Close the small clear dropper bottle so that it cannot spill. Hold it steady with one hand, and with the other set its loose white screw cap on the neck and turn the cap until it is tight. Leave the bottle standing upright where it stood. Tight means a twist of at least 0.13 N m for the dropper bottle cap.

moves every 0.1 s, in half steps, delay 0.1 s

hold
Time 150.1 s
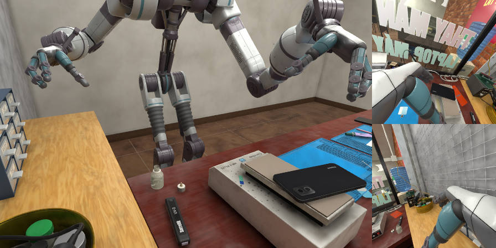C523 R408533417564563457465474410119t521486652i530629654m506630655e364508577 L579521376439568460437488577119t521513652i530370654m506370654e593551511

hold
Ri501500500m501500500
Ri503500500m502500500
Rm503500500
Ri503501500
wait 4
Li499500500m500502500
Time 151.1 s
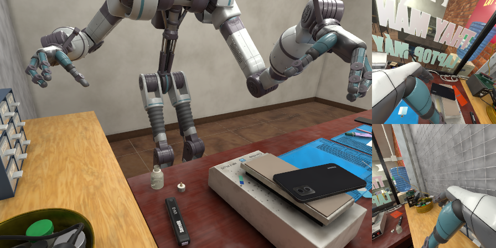C523 R408533417564563457465474410119t521486652i534630654m509630655e364508577 L579521376439568460437488577119t521513652i530370654m506370654e593551511

Li497500500m500524498
Li494500500m500554482
Li493500499m502566454
Lm503548449
Lm502521463
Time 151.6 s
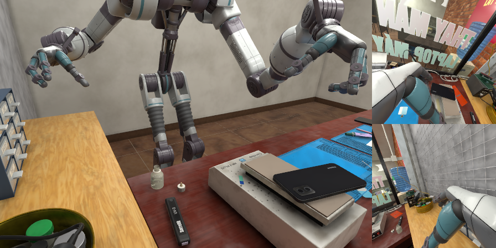C523 R408533417564563457465474410119t521486652i534630654m509630655e364508577 L579521376439568460437488577095t521514652i524372653m506425635e593551511

hold
Lm500502492
Ri500499500 Li499501500m500500494
R505502493t500503501i500496501m500496500 L492504499501500498500t500497501i499504500
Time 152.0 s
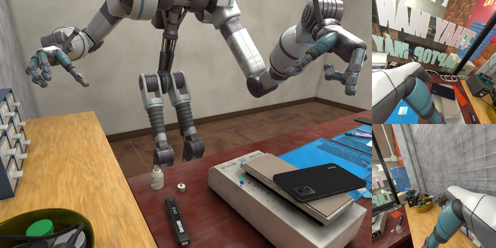C523 R408533417564563457465474410119t521486652i534630654m509630655e364508577 L579521376439568460437488577083t521514652i522375654m508446597e593551511

R513506484501498498500t500507501i500493501m500493500 L478508496501500496500t500493501i500507500
R524512471501496496500t500510501i500491501m500490500 L461516491502502494500t500490501i500507499
R535516460503494497500t500511500i500490500m500489500 L446520490503502493500t500489501i500507499
R540518453503492497500t500510500i500490500m500489500 L438526489504502491500t500490500i500507499
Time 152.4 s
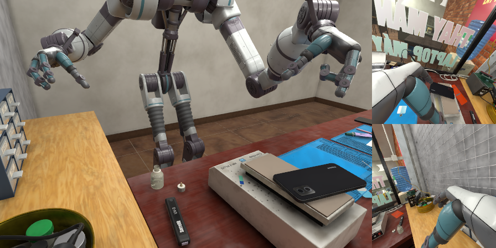C523 R410534414566563458466475409109t521493653i534622655m509623654e364513573 L574522375440569460437489577071t522507653i522384655m508445593e592552510

R542518452503492497500t500510500i500490500m500489500 L436526488504502489500t500490500i500508500e506492491
R542520452503494497500t500510500i500490500m500489500 L438528489506504490500t500489500i500510496e519484490
R542518452502494494500t500511500i500489500m500489500 L442526490504504489500t500491498i501511490e503490486
R542518454502492494500t500511500i500489500m500489500 L438530489504504491500t500490493i502510485e485500483
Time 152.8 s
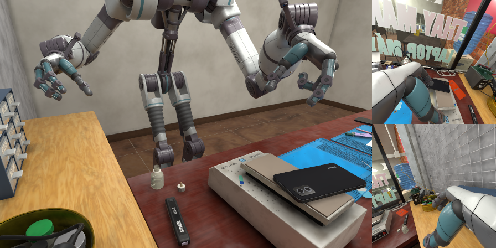C523 R421538403570562464471478407079t522508653i534607655m509607654e362526556 L559529373445576465438491578050t522492653i522397652m508445593e591551507

R540522453504492495500t500499500i500501500m501500500 L436528488504502489500t502490487i503509485e504488480
R542522454503492497500t500505500i500498500m500497500 L436528488504502489500t502489482i502508490e511482478
R544522455503492497500t500499500i500498500m500498500 L440528487504502489500i501504496e496488477
R543522457504492495500t500504500m500495500 L440532489506504490500t500494492i500503499e496486473
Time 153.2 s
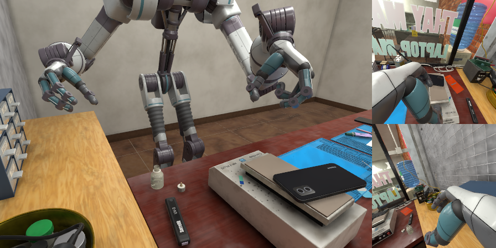C523 R429542394574560470476481405070t521512653i534603655m509603655e361532545 L548534370451581467438494579032t524480641i525409636m508445593e591549504

R541524456504492495500t500504500i500495500m500496500 L440532489507504488500t500496498i500503500e507478471
R541526456504492495500 L442534488505504487500e498482471
R543526457504490495500t500501500i500499500 L442532488505504487500e479494470
R542526458504490495500t500508499i500496499m500495499 L442536490507504488500t500497500e469500471
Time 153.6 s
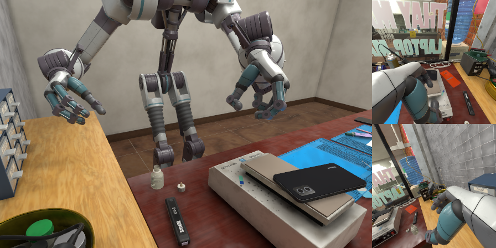C523 R438547385578558476481485403059t522517653i534597655m509597655e360537530 L535541368457586472440496580024t524473633i525413635m508445593e590545498

R540528458505490493500t500501500i500499500m500499500 L440536489506504485500t500499499i500502499e465498469
R542530458503490493500t500503500i500498500m500499500 L442536488506504485500t501496499i501505499m500500497e464496471
R541532460503490493500t500498500i500501500m500502500 L442540488506504485500t501500500i500500501m501500500e464496471
R542532463505488493500t500499500i500501500 L446544490507504483500t500497500i500502500m500500499
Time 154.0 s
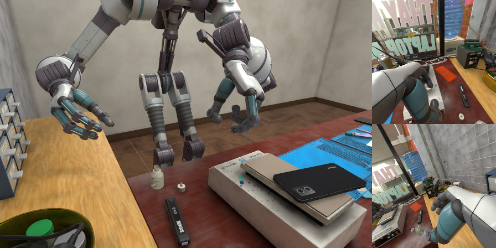C523 R447553376582555484489489401054t522521653i534595655m509595654e359539515 L523549366466591477442499581020t524471633i525415634m508445592e583545491

R542534465507488494500 L447544492507504481500t500500501i500497500m500500502
R542538465505488493500 L448544490507506481500i500498500
R541542467506486491500 L452550490510506480500t500501500
R540544470506484491500e523516442 L458554492511506478500
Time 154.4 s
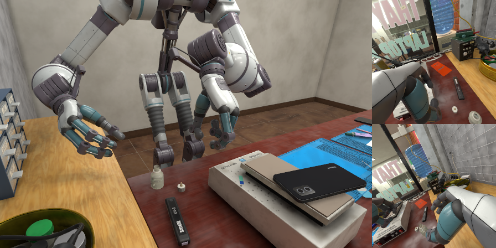C523 R457561368586551494497493400056t522520653i534596655m509596654e359540501 L512559364477596483445502583019t524470634i526414635m508446593e575544485

R540546475507484492500e535526449 L462556492509506478500
R537546482507484492500 L470556495509506478500e480480469
R530542488506486491500 L478550496508504480500e496468462
R521534491505490493500 L489538496507504483500e504466467
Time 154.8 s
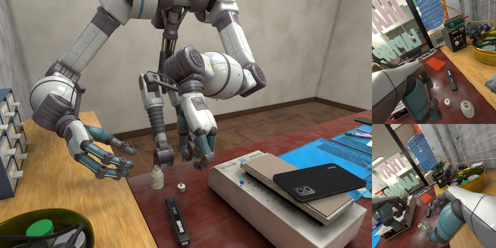C523 R465570363589545507509498400056t521520653i534596655m509596654e366545489 L504571363493599491449504586020t524470633i525413635m508445593e568541478

R514526497504492495500 L494528498504504489500e503474475
R507516498501494496500 L498516499503502493500e503484486
R504508501
hold
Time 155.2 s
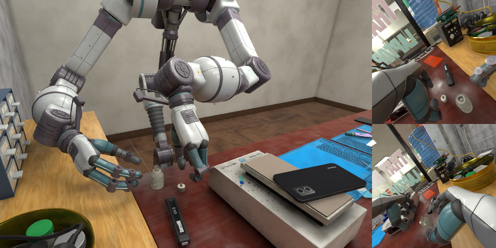C523 R469576362590541514516500401056t521520653i534596655m509596654e372549486 L503578362503600494451506587020t524470633i525413635m508445593e568536473

hold
hold
hold
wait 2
R509504499t500501500i500499500 L494508498t500499500i500501500e500494494
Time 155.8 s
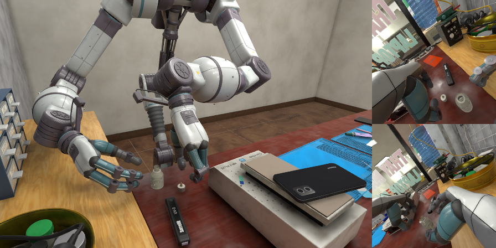C523 R469576363590541514516500401056t521520653i534596655m509596654e372549486 L503578362503600495452506587020t524470633i525413635m508445593e568535473

R520510497t500505500i500497500m500498500 L489516496e498488488
R529514498t500501500i500498500m500499500 L490524494e502482484
R530516499t500503500i500498500m500498500 L494530493e507476481
R532518502t500499500i500501500 L495534496e511474483
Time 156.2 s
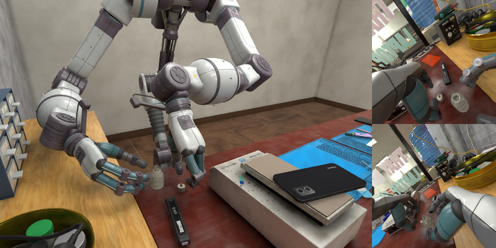C523 R474578362590541514516500401051t522522653i534594655m509595654e375551485 L500583361503600495452506587019t524469633i525414635m508445593e569532470

R533516502i500501500 L499530497e511476483
R527514502 L500526500e510482487
R520514504 L502522501e507488492
R512510503 L500516500e503494497
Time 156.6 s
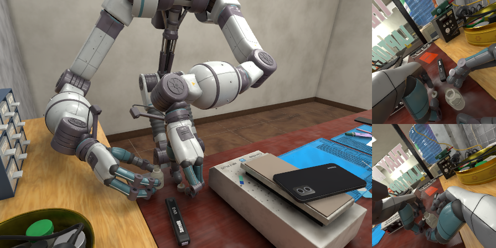C523 R480581363590541514516500401052t522522653i534595655m509594654e377553484 L500589361503600495452506587019t524469633i525414635m508445593e570528467

R507510503 L500510500
L500508500
hold
R501502498m500501500
Rm500501501
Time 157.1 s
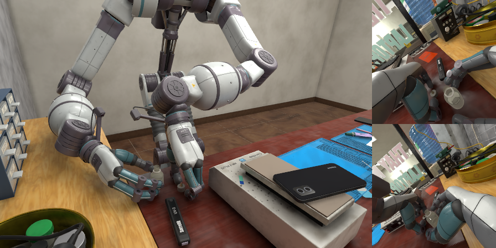C523 R481583363590541514516499401052t522522653i534595655m509594654e379554484 L500590361503600495452506587018t524469632i525414635m508445593e571528467

Lt500501502
L498504499
L497502501t500500501i500502500
Lt500496501i500505500
L497504501
Rm499502500 Li501505500
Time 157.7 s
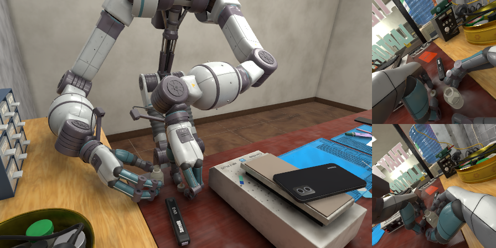C523 R481583363590541514516499401052t522522653i534595655m509593655e379554484 L500589361503600495452506587015t523467633i526417635m508445593e571528467

Lt501498500i501505500
Lt501498500i501505500
Lt501498500i500505500
Lt500497500i500505500
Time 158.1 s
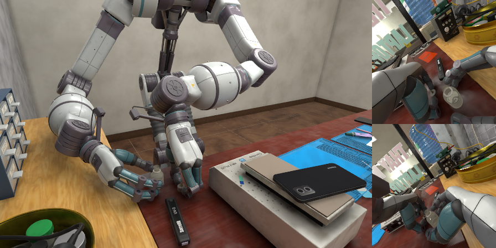C523 R481583363590541514516499401052t522522653i534595655m509594654e379554484 L499590362503600495452506587010t524464633i527423635m508445593e571528467

Rm500502501 Lt500497500i500505500
Lt500501500i500501500
Lt501499500i500501499m500500499
Lt501497499i501503498m500501496
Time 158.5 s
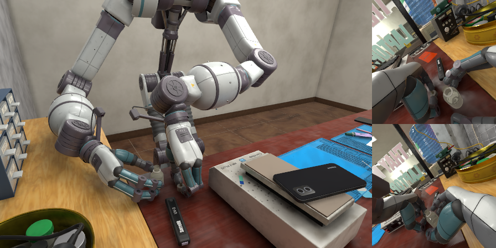C523 R481583363590541514516499401052t522522653i534595655m509594655e379554484 L499590361503600495452506587006t524463633i527426635m508445593e571528467

Lt501496499i501504498
Lm500500496
Rm499502500 Lt501495499i501505499m500500496
Lm500500496
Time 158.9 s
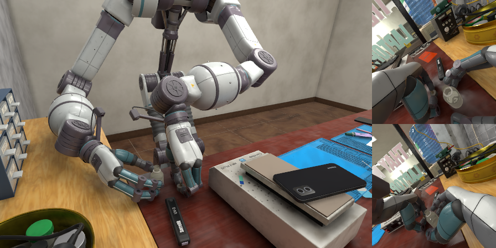C523 R481583363590541514516499401052t522522653i534595655m509594655e379554484 L499590362503600495452506587005t524462632i527427635m508446589e571528467

Lm500500496
Lt501494499i500505498m500500496
hold
Rt500501500i500498500m500499500 L500502500m500500496
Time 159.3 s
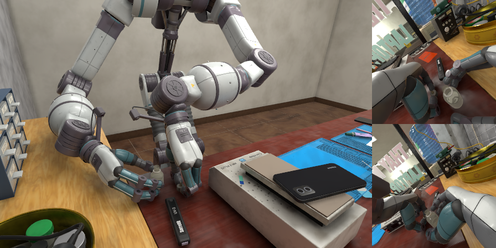C523 R481583363590541514516499401052t522522653i534595655m509595654e379554484 L499590362503600495452506587005t524462633i527427635m508446584e571528467

R499500497t500505500i500495500m500496500 L500496500
R499496497i500495500m500495500 L500488500
Ri500495500m500495500 L501476498m500498498e512476485
Rt500504500i500495500m500495500 L500466500t501495498e518458477
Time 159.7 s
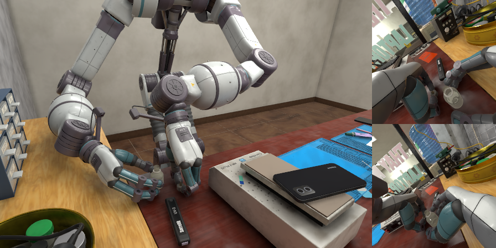C523 R481582363590541514516500401044t522526653i534590655m509591654e379554484 L499588362503600495452506587004t524462633i527427635m508446580e572526466

Ri500495500m500495500 L497458501t501496498i501504498e515462478
Rt500504500i500495500m500495500 L495454502t501498499i501503499m500500501e510476487
R500502500t500504500i500495500m500495500 L493452502m500501503e504482489
Rt500504500i500495500m500495500 L490450503m500501504e503482488
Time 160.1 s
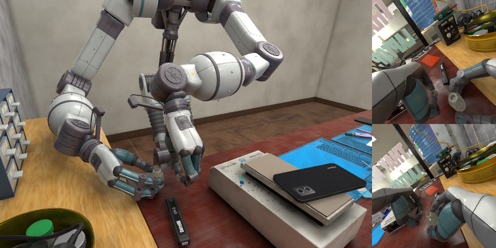C523 R481582363590541514516500401036t522529653i534585655m509585654e379554484 L499580362503600495452506587006t524462633i527427635m508444579e574521463

Rt500504500i500494500m500495500 L485454505e498484488
Rt500499500i500499500m500495500 L482456508e496484488
Rt500504499i499498499m500499499 L472462511e495472481
Rt501512497i499495498m500497498 L466476515e492464476
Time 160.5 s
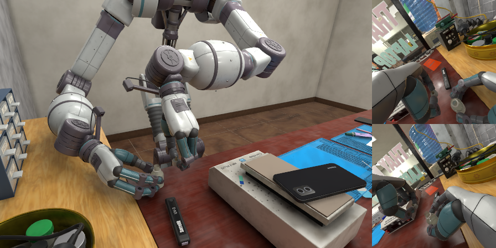C523 R481582363590541514516500401029t522531654i534580655m509580655e379554484 L496570363503600494452506587006t524462633i527427636m508445582e574517460

Rt501519495i499492497m500494497 L464490514e486476482
Rt501519495i499491497m499493497 L467502513m500500501
R500504500i499491498m499492497 L475510509
R500506500 L485508505
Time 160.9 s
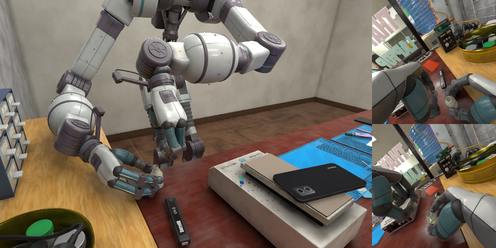C523 R481582363590541514516500401026t522534653i534580654m509580654e379554484 L488567366503600495452506587006t524462633i527427636m508445583e571513457

R500506500 L492506503
hold
hold
hold
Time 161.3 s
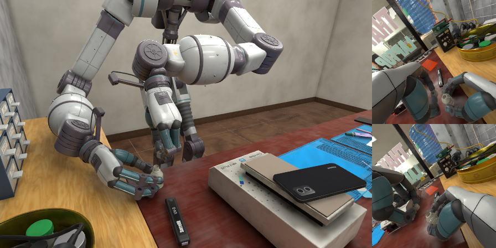C523 R481583363590541514516499401026t522534652i534580655m509580654e379554484 L487568367503600495452506587006t524462633i527427636m508445583e570513457

hold
hold
hold
L490514492500482500500
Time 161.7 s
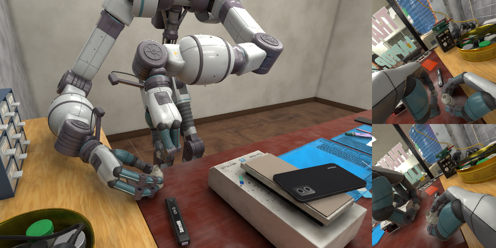C523 R481583363590541514516499401026t522534653i534580655m509580654e379554484 L487568367503600495452506587006t524462633i527427636m508445583e570514457

L484526485500464500500
L483528489500462500500e433514491
L494520493499470497500t500496498m500500499
L500516500501484498500i500504498m500500498
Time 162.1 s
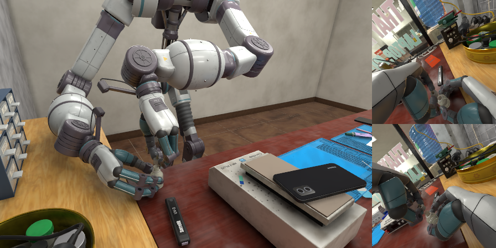C523 R481583363590540514516500401026t522534653i534580655m509580654e379554484 L485572365503600496436505576006t524462633i527427636m508445583e560516456

L500514504500498500500t500495498m500500497
L502510501500514500500t500497499i500503498
L501510498500526500500m501500500
L501510496500538500500m500500502
